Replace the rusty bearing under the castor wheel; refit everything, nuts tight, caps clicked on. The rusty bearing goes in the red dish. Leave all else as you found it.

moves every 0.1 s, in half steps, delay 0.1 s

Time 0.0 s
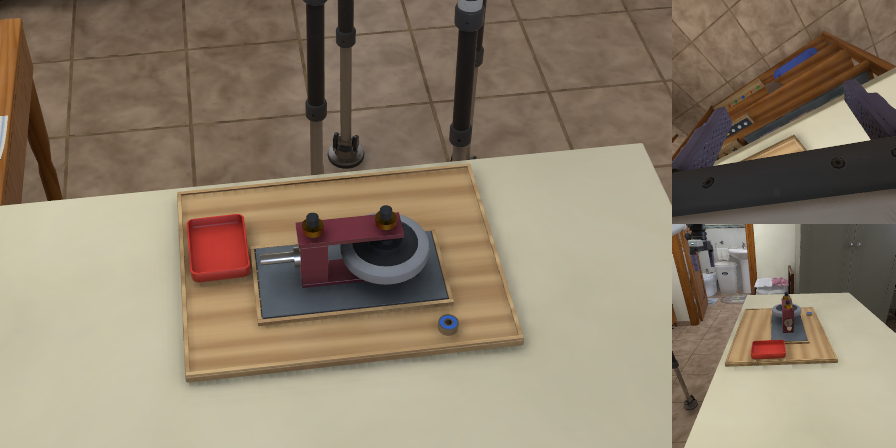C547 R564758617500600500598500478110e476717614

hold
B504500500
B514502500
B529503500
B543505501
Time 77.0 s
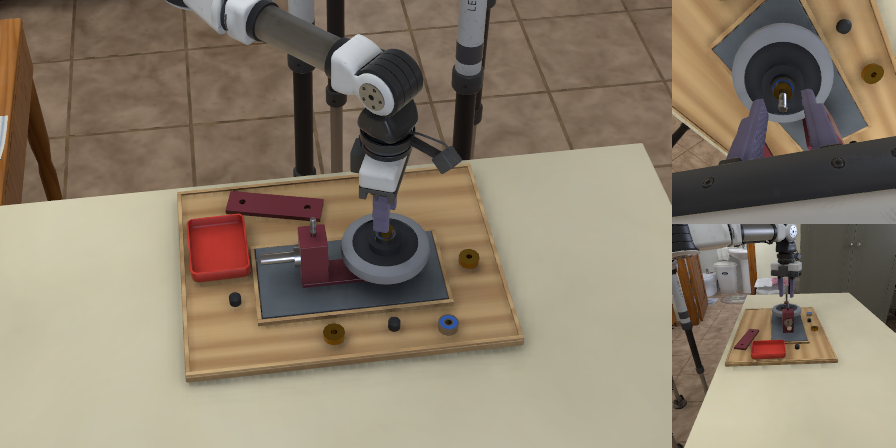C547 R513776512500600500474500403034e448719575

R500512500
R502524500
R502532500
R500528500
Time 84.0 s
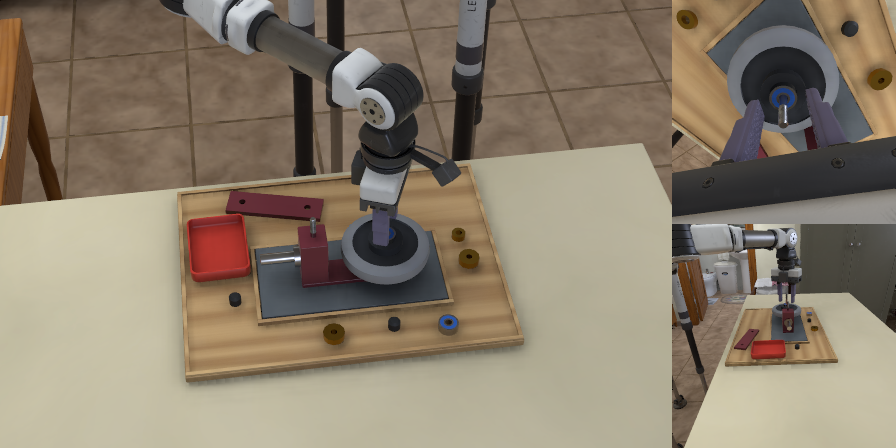C547 R513782512500600500474500403042e448722575

hold
R500504500
hold
R500500500500500500460
R500500500500500500460
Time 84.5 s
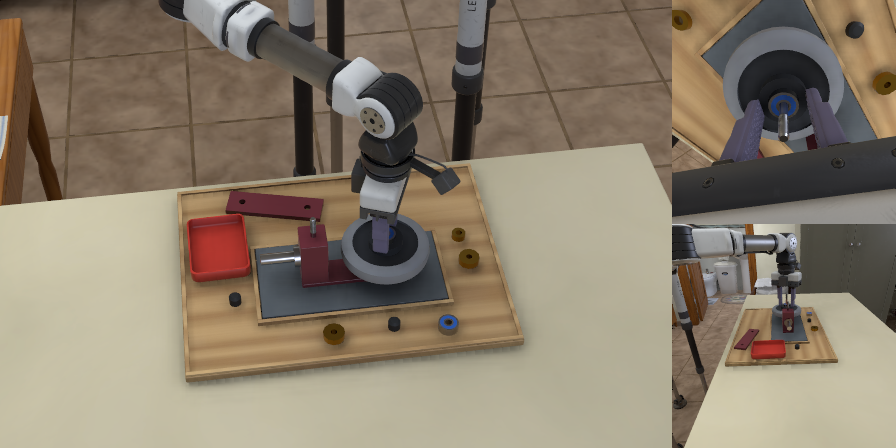C547 R513785512500600500474500404042e448723575

R500500500500500500460
hold
R500500500500500500461
hold
hold
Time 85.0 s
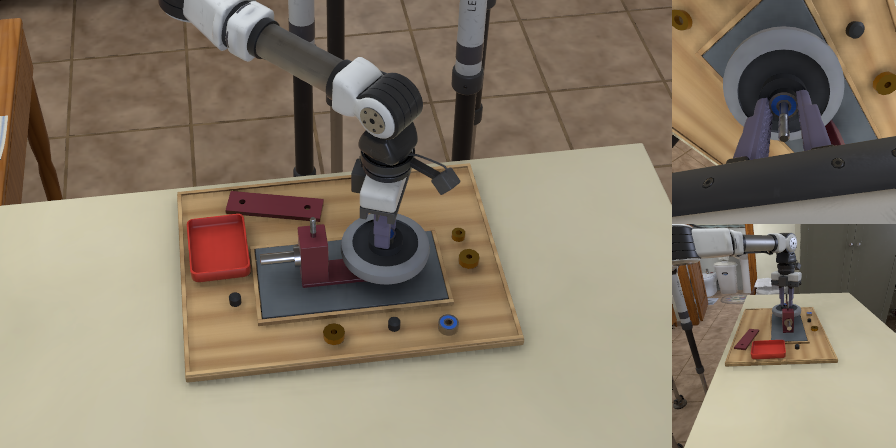C547 R513785512500600500474500404025e448723575

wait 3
R500494500
R500490500
R500484500
R500482500
R500480500
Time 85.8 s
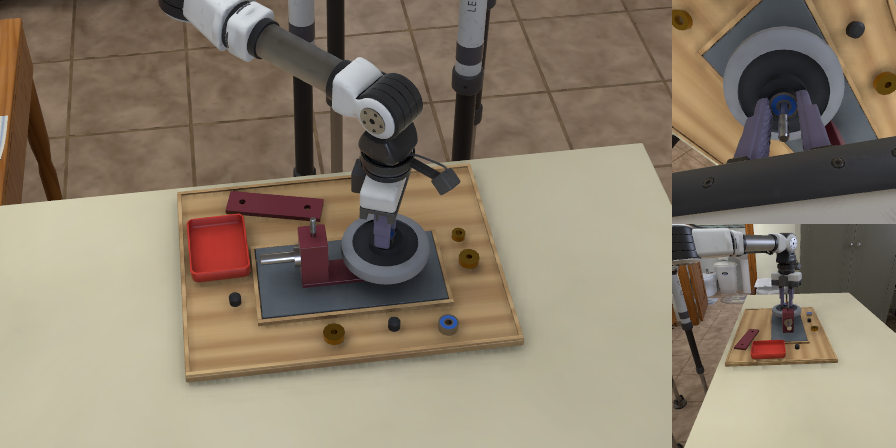C547 R513785512500600501474501404025e448723575

hold
hold
hold
R500486500500520500500
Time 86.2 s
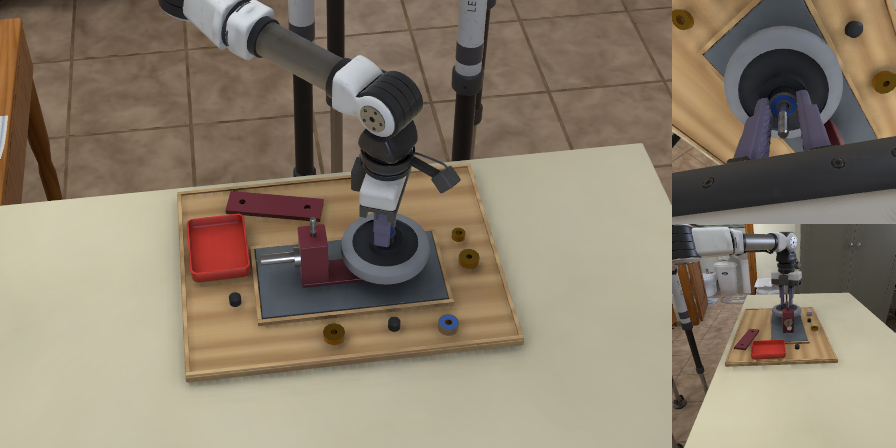C547 R513784512500600501474501404025e448723575

R500484500500542500500
R500484500498564500500
R500484500498576500500
R500482500498582500500
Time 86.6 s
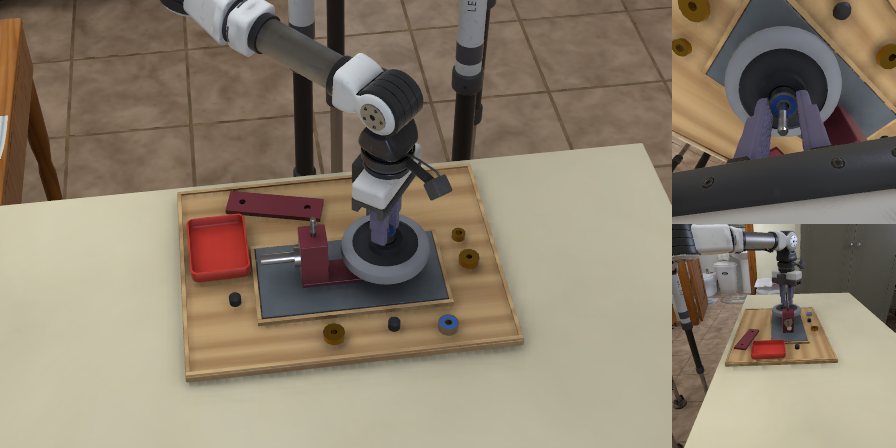C547 R513783512500600500445500416025e448721575

R498484500500584498500
R498482500500584498500
R500482500500584500500
R500482500499584502500
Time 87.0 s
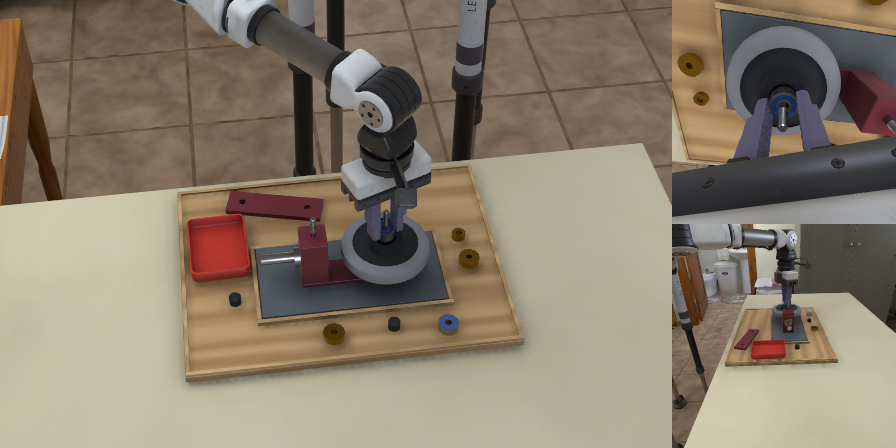C547 R513782512501600501409501460025e449717576

R500480498498584500500
R498480499498584500500
R498480499500584500500e499496502
R498480500498584500500e498508499
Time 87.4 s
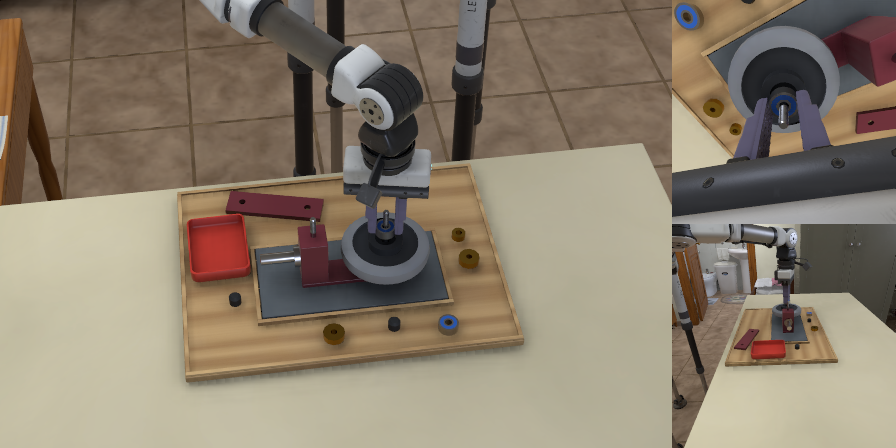C547 R514781512500600501401500516025e450713576

R498480500498582500500e497502503
R498480499498572500500e503484505
R498482499500558500500
R498484499500534500500
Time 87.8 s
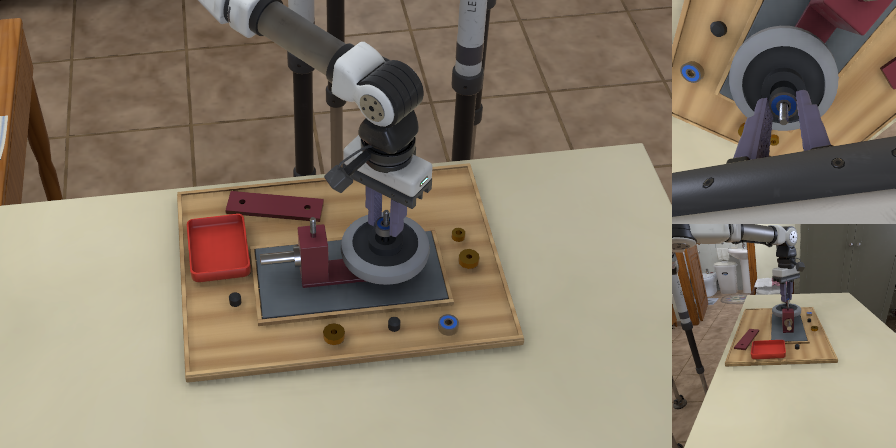C547 R514780512501600501423500563025e450713576

hold
R498486499498502500500
hold
hold
R498484499498480500500
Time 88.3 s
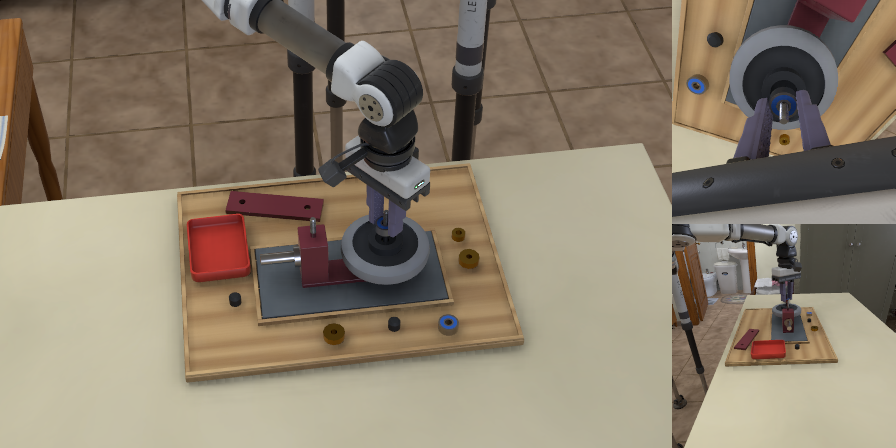C547 R514779512501600501430500571025e450712577

R498484499498458500500
R498482499498436500500
R498480500498424500500
R498480500499418502500
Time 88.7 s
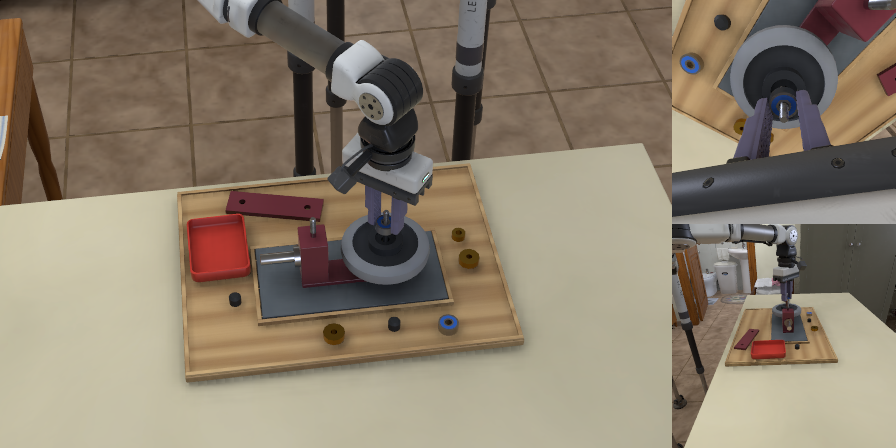C547 R514779512501600501412500547025e450713576

R498482500499416502500
R498488499500416500500
R498488499500416500500
R498486499500416500500
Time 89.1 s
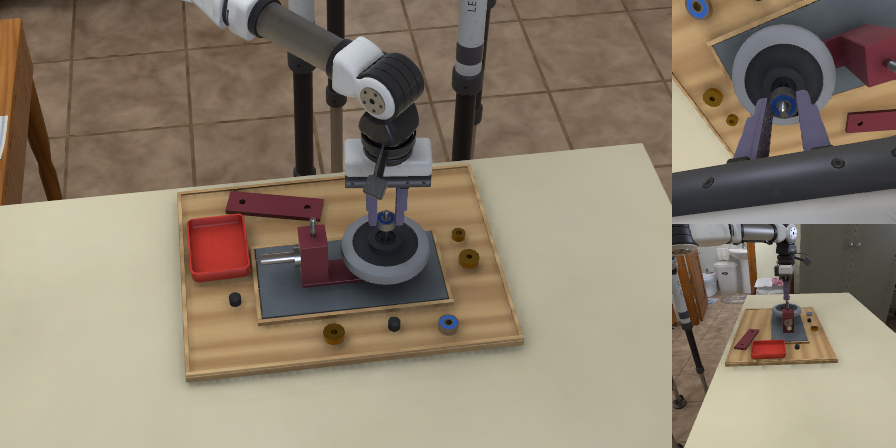C547 R514777512501600501400501492025e449716576

R498484500498416500500
R498484499498416500500
R500482498498416500500
R500482500498416500500
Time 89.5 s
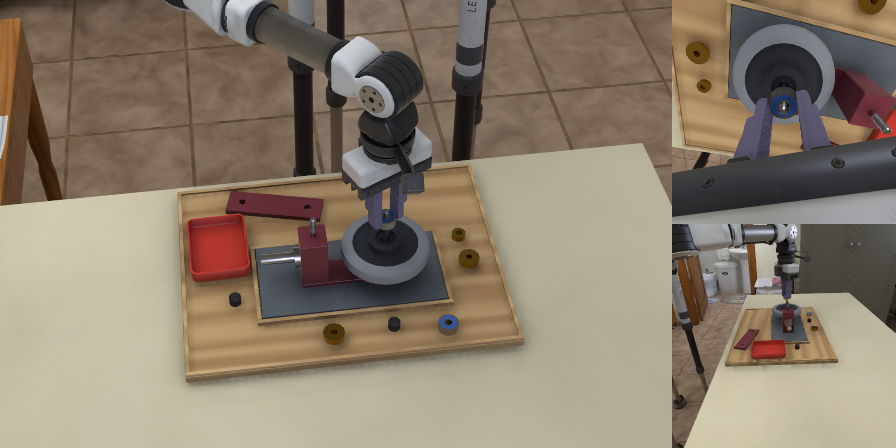C547 R513776512501600501420501440025e448719575

R500482500498416500500
R500482500498416500500
R500480500500416500500
R500480500500416500500
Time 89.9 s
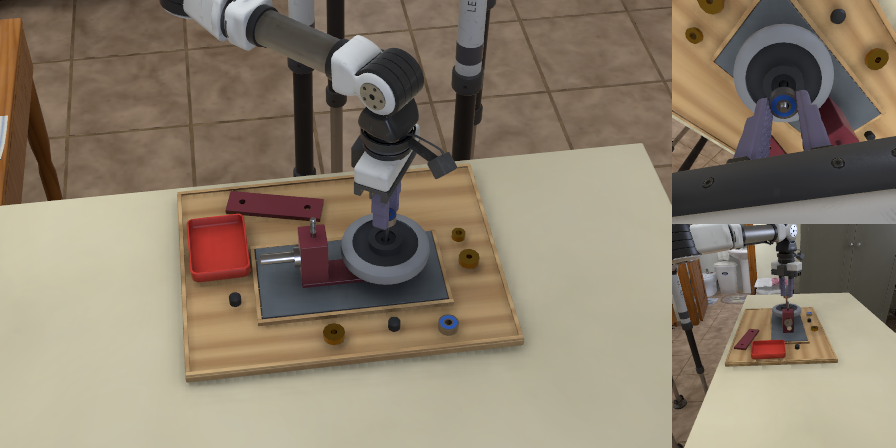C547 R513775512501600501465501406025e448722575

R500480500498418500500
R500470500498428500500
R500472500498444500500
R500476500500466500500
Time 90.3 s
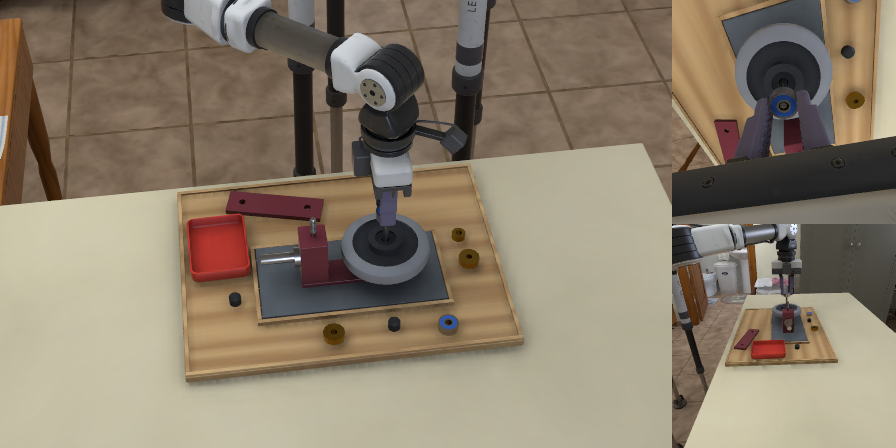C547 R513773512500600501516501401025e448724574

hold
hold
hold
R500484500498516500500
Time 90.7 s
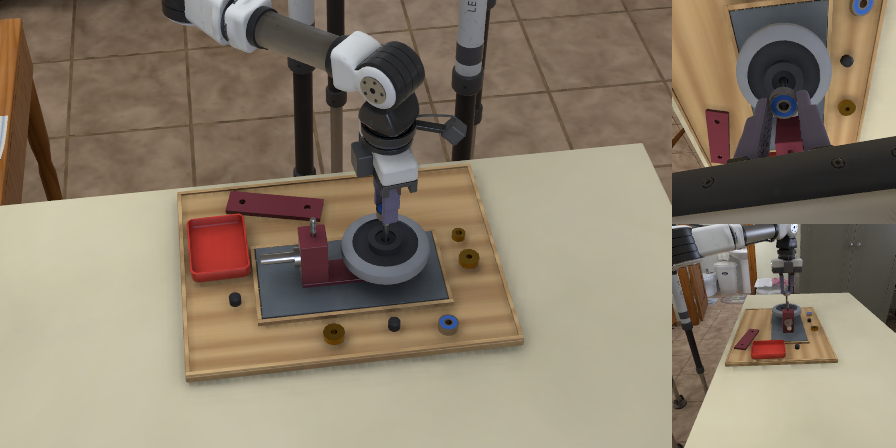C547 R513772512500600501526501403025e448724574

R500484500498536500500
R500482500498554500500e499494502
R500482500498566499500e499494502
R500482500500572498500e501486504
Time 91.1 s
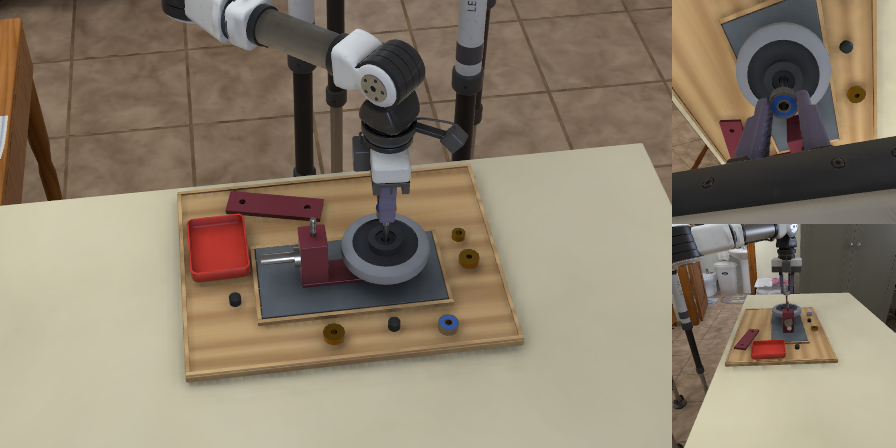C547 R513772512500600501500501400025e448723574

R500484500500574500500e501478506
R499490502500572500500e503482503
R500498500500572500500e501486504
R500498500500572500500
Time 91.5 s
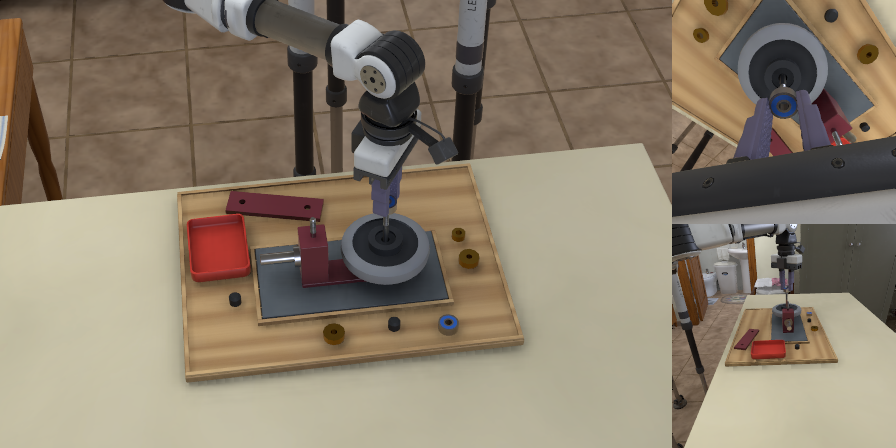C547 R513769512500600500452500413025e448720575

R500496500500570500500
R500496502500560500500
R499500502500548500500
R500494500500528500500
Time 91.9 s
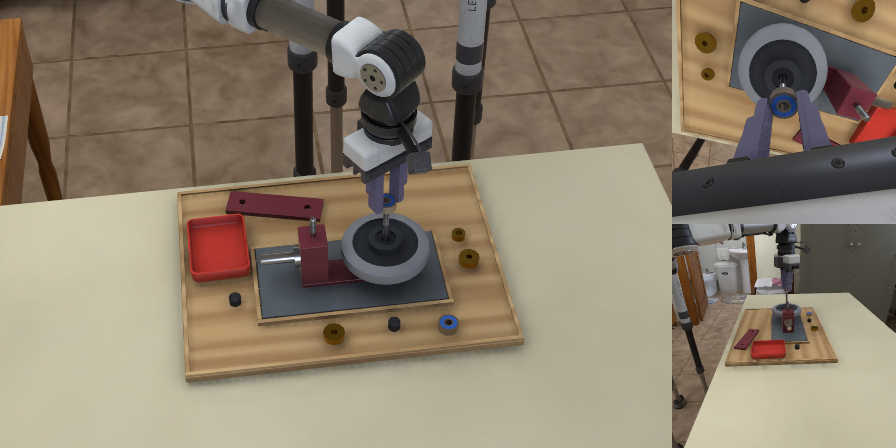C547 R513768512500600500418500443025e449717575

R500488500
R500488500
hold
R500504500
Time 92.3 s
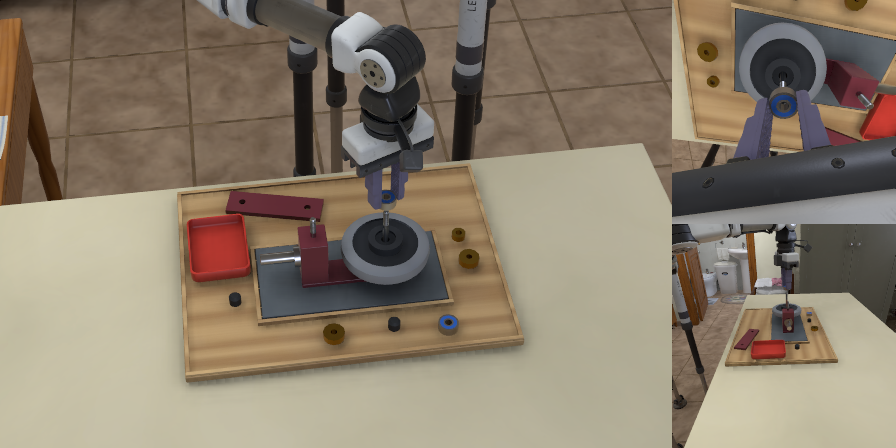C547 R513767512500600500414500450025e449715576

hold
hold
hold
R510506514
R522514532
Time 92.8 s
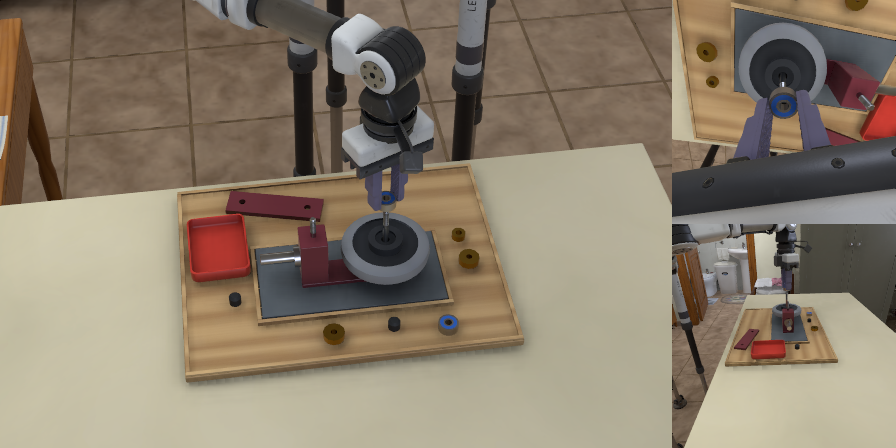C547 R513767512500600500414500449025e449716576

R541532560
R555548583
R562566596501500498500
R560578595
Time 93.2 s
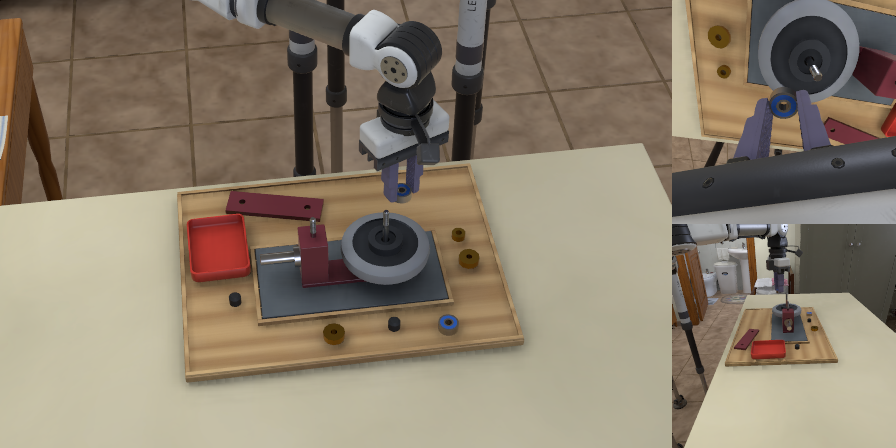C547 R520773523500600499414499449025e448717577

R550586579
R539588561
R526582539
R513572521
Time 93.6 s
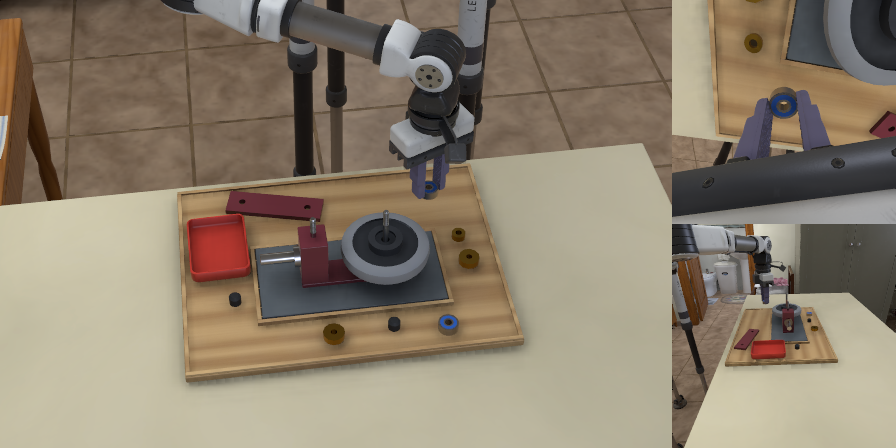C547 R531790539500600500414500450025e448722575

R506554509
R500538502
R500522500
R500514500500500500517
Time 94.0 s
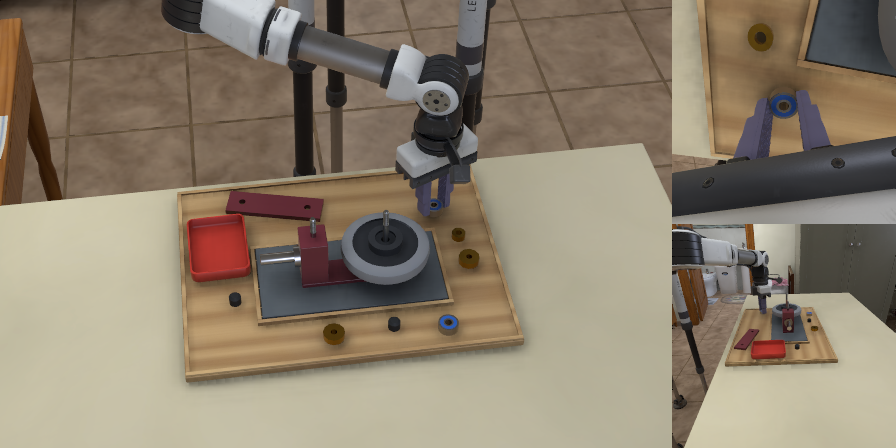C547 R533802542501600500414501450025e449727573

hold
hold
hold
hold
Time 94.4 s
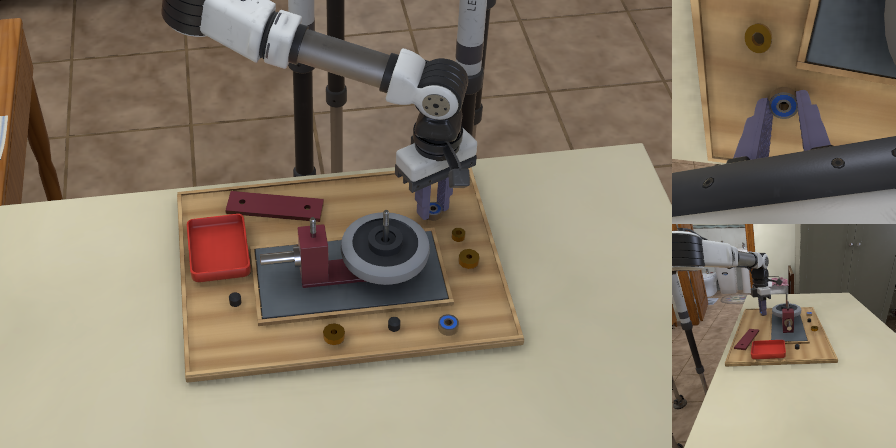C547 R533803542501600500414500450030e449727572

hold
hold
hold
R500482498
R498460499500500500516
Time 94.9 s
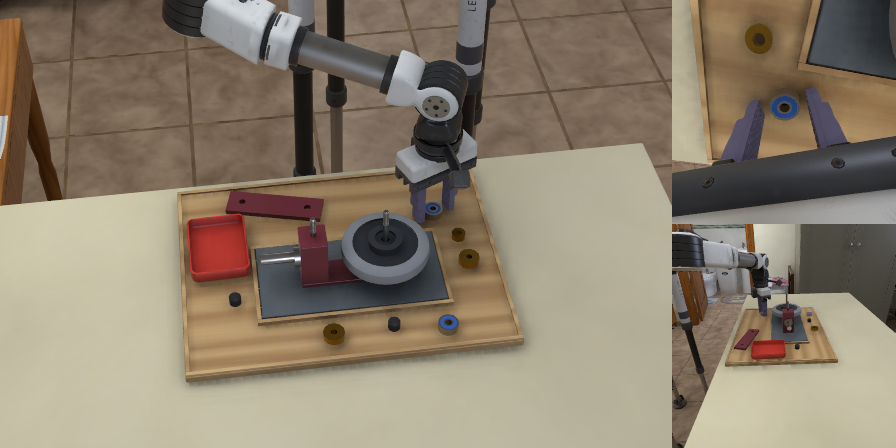C547 R533803542501600500414501450042e449728572

R493428489
R487404479
R474392461
R464392445
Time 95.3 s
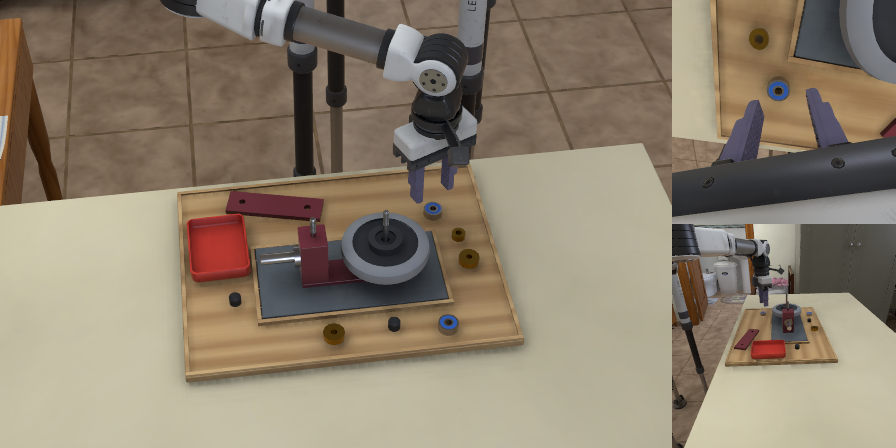C547 R531788539501600500414501450050e448721575

R452402429500502502500
R447416418
R445446415
R448476420
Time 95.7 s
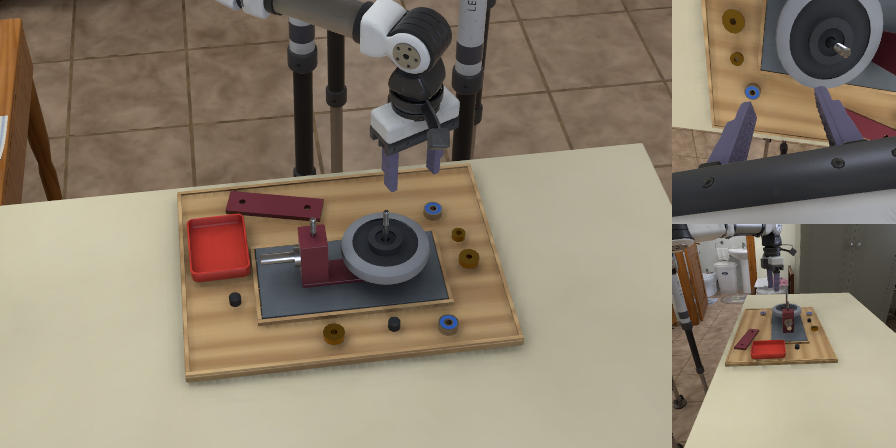C547 R521769524501600500413501450058e448714578

R456518437
R471548456
R484554477
R493542489
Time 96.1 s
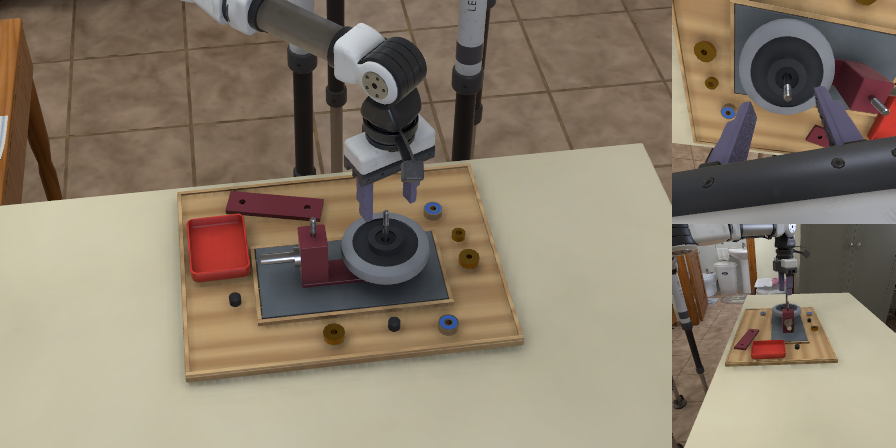C547 R514773513500600501413501450058e449717576

R500522498
hold
hold
hold
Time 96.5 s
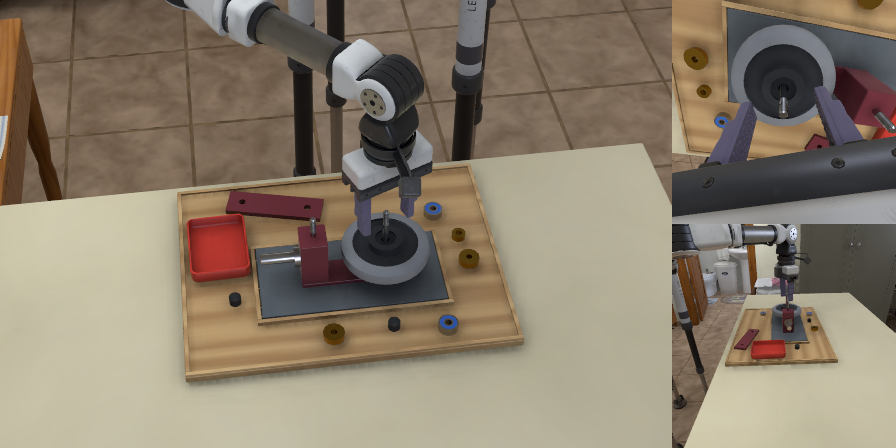C547 R513777512500600500413500450058e448719575

R500518500
R500534500
R500544500
R500542500
R500534502
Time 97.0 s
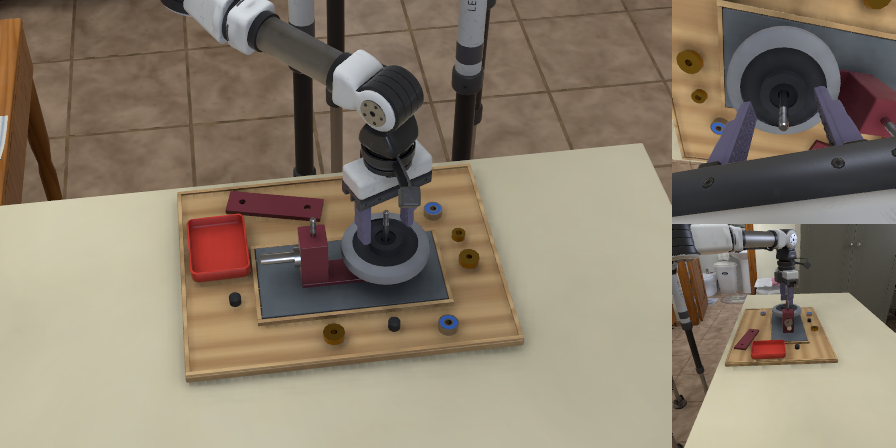C547 R513783512500600500413500450058e448722575

R500524502
R500510500
hold
hold
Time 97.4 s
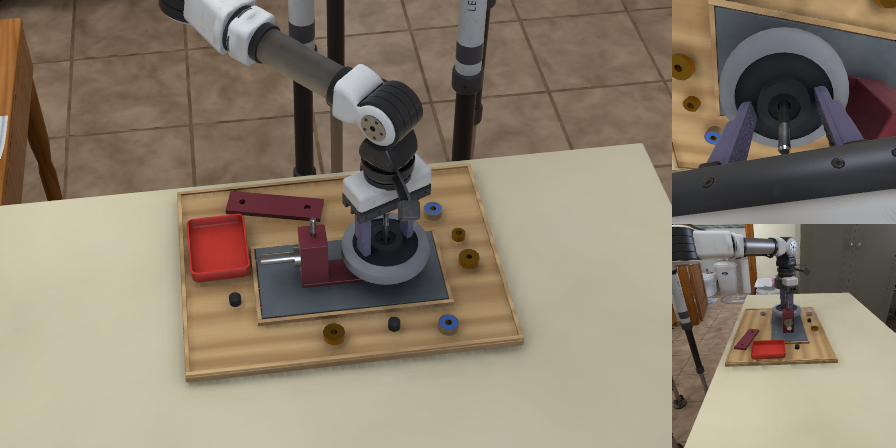C547 R514788512500600500413500450058e448724574

R500500500500500500460
R500500500500500500460
R500500500500500500460
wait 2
R500500500500500500460
R500500500500500500490
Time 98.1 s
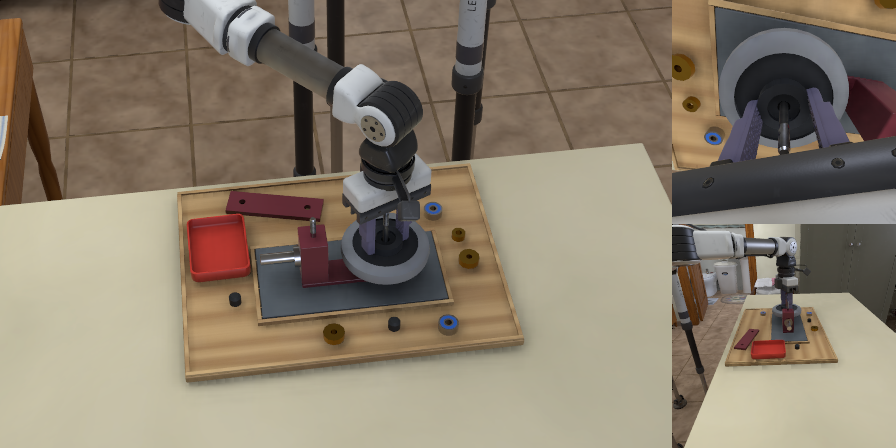C547 R514788512500600500413500450044e448724574

R500500500500500500490
R500500500500500500490
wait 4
R500484500
R500466500
R500442500
R500424500
